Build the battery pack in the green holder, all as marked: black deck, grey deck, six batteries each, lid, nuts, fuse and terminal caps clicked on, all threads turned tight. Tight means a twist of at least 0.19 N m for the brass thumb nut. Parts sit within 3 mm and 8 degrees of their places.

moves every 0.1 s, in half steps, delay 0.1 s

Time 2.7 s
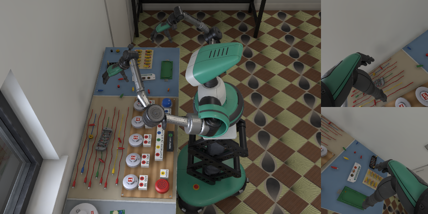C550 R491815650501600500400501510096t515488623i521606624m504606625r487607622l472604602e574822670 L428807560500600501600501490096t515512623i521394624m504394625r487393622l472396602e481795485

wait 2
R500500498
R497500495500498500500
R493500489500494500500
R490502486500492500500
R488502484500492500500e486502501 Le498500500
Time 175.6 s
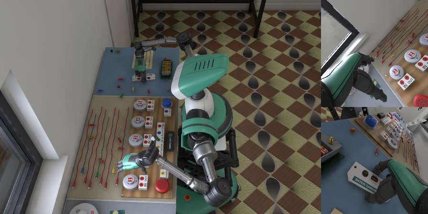C550 R457887645502600500508500400066t515507624i523587625m507587625r490541566l478539560e527816651 L456829434499600500595501469096t515512623i521394624m504394625r487393622l472396602e549817396

Rt500511500i500489500m500488500
Rt500502500i500499500m500501500
Rt500507500i500498500m499500500r500500499l501501499
Rt501513499i500496499m500498499r500500497l501500497
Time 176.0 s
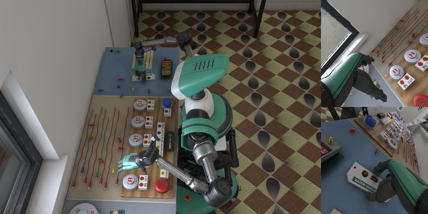C550 R457887645502600500508500400056t515511624i524581626m507582625r490541566l478539560e527816651 L456829433499600500595501470096t515512623i521394624m504394625r487393622l472396602e549817396

Rt501514499m500496500
Rt501514498i499493499m500494499r500500497l501500497
Ri499492500r500500497l501500497
R502500500
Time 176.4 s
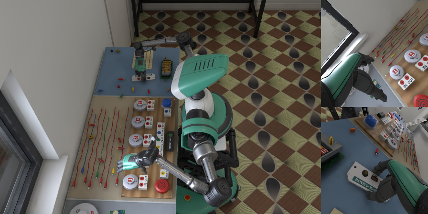C550 R457887645502600500508500400055t515513624i524582625m507583625r490541562l479539556e527816651 L456829433499600500595501469096t515512623i521394624m504394625r487393622l472396602e549817396

R502488501r500500497l500500498
R502476501500502500500r500500497l500500498
R509460504500512500500
R520450507500524498500t502514499r500501497l500501498
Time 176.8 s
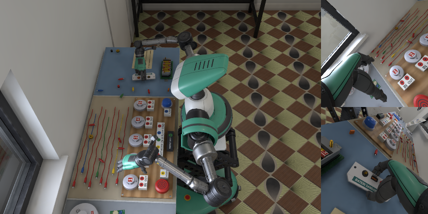C550 R458884646502600500506500400054t515513624i523582626m506582625r490540559l479539554e528816651 L456829434499600500595501469096t515512623i521394624m504394625r487393622l472396602e549817396

R539448515500544498500
R553454522500560500500
R559460525500566500500e603582485
R558462525500568498500r499501499l500501499e589568476
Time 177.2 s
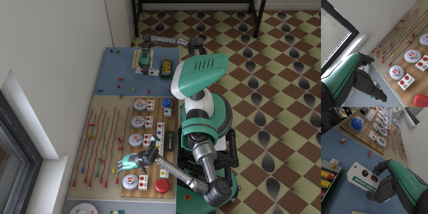C550 R466874649502600500472500404054t516513624i523582626m506582625r490541557l479540552e545827651 L456829434499600500595501469096t515512623i521394624m504394625r487393622l472396602e549817396

R558470525499568496500
R555480524500568498500
R557490523500568498500
R557496523500566500500
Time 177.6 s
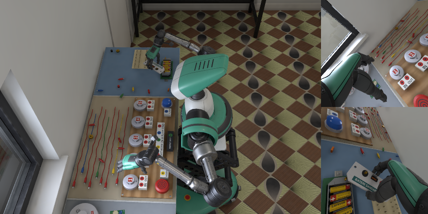C550 R478869654502600499430501429054t516513624i523582626m506582625r490542556l478541551e563841645 L456829434499600500595501470096t515512623i521394624m504394625r487393622l472396602e549817396

R557498523500566500500e570534450
R555500522500568500500e564524450
R555502522500568498500
R553502522500564498500t500513498r500501500l500501500
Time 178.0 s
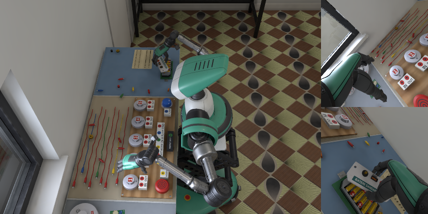C550 R489868659501600499404501471054t516513624i523582626m506582625r490542556l478541551e577849635 L456828434499600500595501469096t515512623i521394624m504394625r487393622l472396602e549817396

R544510518500552500500
R532516513500538500500
R516512506500520500500
R505504503
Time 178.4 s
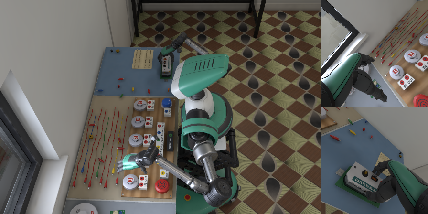C550 R497871663501600498400501505054t515513624i523582626m506582625r490543556l478542551e586853625 L456829434499600500595501469096t515512623i521394624m504394625r487393622l472396602e549816396

hold
hold
R498500500
R496502501
R494504501500498502500
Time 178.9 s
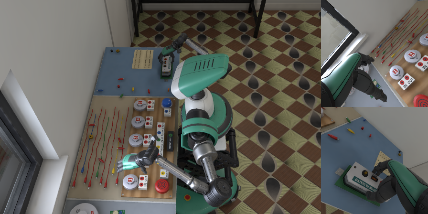C550 R497871663501600498400501506054t515513624i523582626m506582625r490543556l478542551e587853624 L456829434499600500595501469096t515512623i521394624m504394625r487393622l472396602e549817396

R496508501
R500510500
R500510500
R500508500
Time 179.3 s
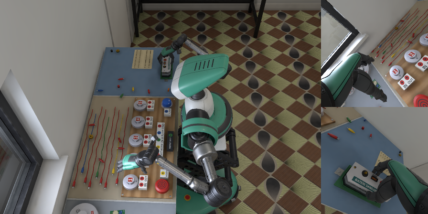C550 R497873663500600498400500505054t515513624i523582626m506582625r490543556l478542551e587854624 L456829434499600500595501469096t515512623i521394624m504394625r487393622l472396602e549817396

R500508500
R500510500
R500510500
R500510500
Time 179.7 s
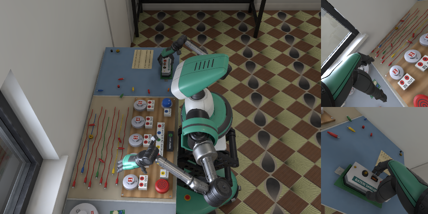C550 R497875663500600498400500505054t515513624i523582626m506582625r490543556l478542551e587854623 L456829434499600500595501470096t515512623i521394624m504394625r487393622l472396602e549817396

R500510500
hold
R502504500
hold
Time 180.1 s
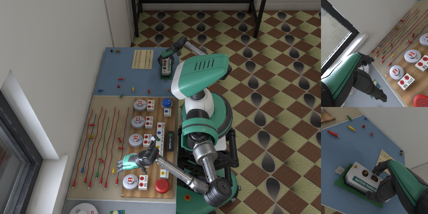C550 R497876663500600498400500505054t515513624i523582626m506582625r490543556l478542551e587855623 L456829434499600500595501469096t515512623i521394624m504394625r487393622l472396602e549816396

R500504500
hold
R500500500
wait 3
R500500500
hold
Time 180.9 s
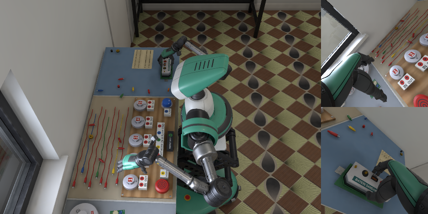C550 R497876663500600498400500505054t515513624i523582626m506582625r490543556l478542551e587855623 L456829434499600500595501469096t515512623i521394624m504394625r487393622l472396602e549817396

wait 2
Rt501510500i500494500m500496500
Rt500503500i500498500m500499500
Rt500499500i500501500m500501500
Rt500499500i500502500m500501500
Rt500498500i500502500m500502500
Rt500498500i500503500m500503500
Rt500495500i500504500m500504500r500499502l500499501
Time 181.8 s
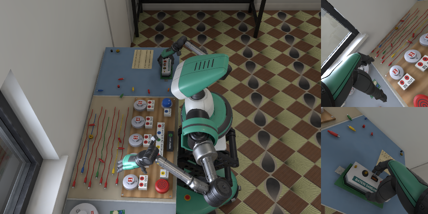C550 R497876663500600498400500505059t515510624i524584626m507584625r490543556l478542551e587855623 L456829434499600500595501469096t515512623i521394624m504394625r487393622l472396602e549817396

Rt500496500i500503500l501498503
Rm500501500r500498506l501498506
Rr500499504l501499503
R500498500
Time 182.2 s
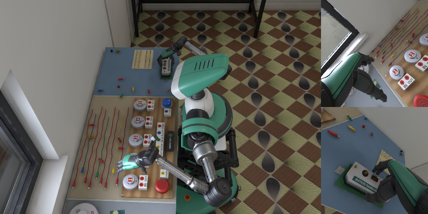C550 R497876663500600498400500505066t515506624i524587626m507587625r490541560l478540555e587855623 L456829434499600500595501469096t515512623i521394624m504394625r487393622l472396602e549817396

R500494500r500500502l500500502
R500484500
R500470500r500500502
R500458500r500500502l500500502
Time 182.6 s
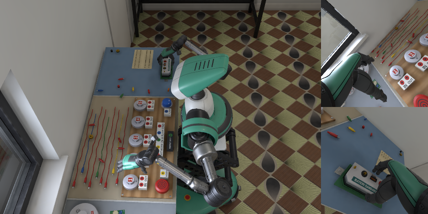C550 R497874663500600498400500505066t515506624i524587626m507587625r490541563l478540557e587855623 L456829434499600500595501469096t515512623i521394624m504394625r487393622l472396602e549817396

R500452500r500500502
R500456500r500500502
R500474500
Rl501499501
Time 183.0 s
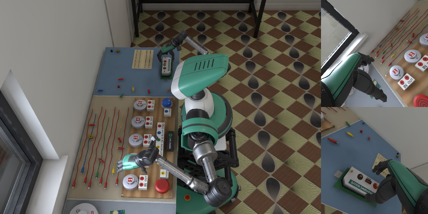C550 R497865663500600498400500505066t515506624i524587626m507587625r490541565l478540559e585853626 L456829434499600500595501469096t515512623i521394624m504394625r487393622l472396602e549816396

hold
hold
hold
Re485520499
Re470540497
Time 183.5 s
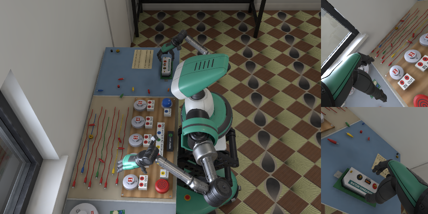C550 R497865663500600498400500505066t515506624i524587626m507587625r490541566l479539560e585852626 L456829434499600500595501469096t515512623i521394624m504394625r487393622l472396602e549817396

Re462550495
R500500500e459546493
Re455544494
Re453542495
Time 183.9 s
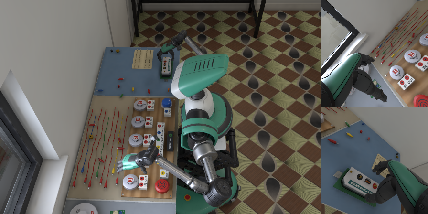C550 R497865663500600498400500505066t515506624i524587626m507587625r490541566l479539560e578862625 L456828434499600500595501469096t515512623i521394624m504394625r487393622l472396602e549817396

R493500489t500505500i500497500m500496500e464530496
R474500467500498498500t500511500i500491500m500490500e484510500
R453498443500494498500t500513500i500489500m500488500e493500506
R436498421500492500500t500511500i500489500m500488500
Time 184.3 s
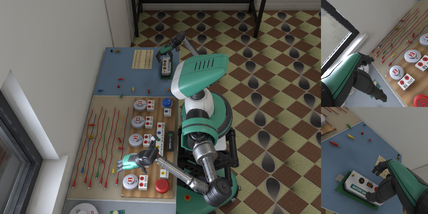C550 R493865659500600498400500504054t515513624i524582626m507581625r490541566l479539560e571868624 L456828434499600500595501470096t515512623i521394624m504394625r487393622l472396602e549817396

R424498407500492500500t500501500i500499500m500499500
R419498402500492500500t500505499i500497499m500498499r500500499l500500499
R419498402500492500500t500501500i500496500m500497500r500499500
R419498402499492502500t500503500
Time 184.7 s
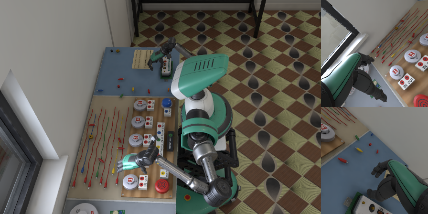C550 R478865640501600499400501498040t515520624i524575625m507575625r490541565l479539559e567867628 L456829434499600500595501470096t515512623i521394624m504394625r487393622l472396602e549817396

R419498402499492502500t500500501i500499500m500500501r500500501
R419498402500492502500t500507499i500497499m500498499r500500499e439468546
R419498402500490502500t500502500i500499500m500499500r500500501l500500501e427456548
R418496400499490502500t500503500i500497500m500497500r500501500l501500500
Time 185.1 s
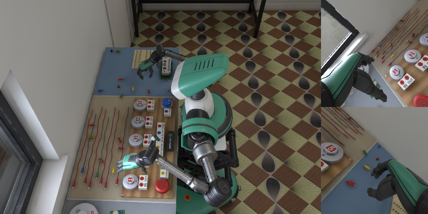C550 R461865619501600499400501492033t515524624i524571625m506571625r490540565l479539559e557861637 L456828434499600500595501469096t515512623i521394624m504394625r487393622l472396602e549817396

R427498413499492502500t500498501i500500501m500500501r500500501
R449498440
R468498462499498502500t500499500i500501500
R477496473499498502500
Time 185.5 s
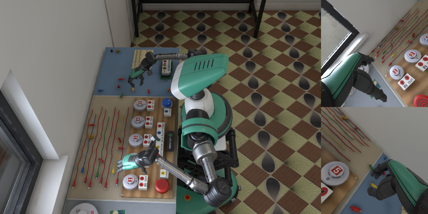C550 R449865603501600500401501487033t515523625i524571626m507570626r490540566l479539559e542846647 L456829434499600500595501469096t515512623i521394624m504394625r487393622l472396602e549817396

R477498473499496502500
R475498473
R475498471500498500500e470446511
R472498470e459478502
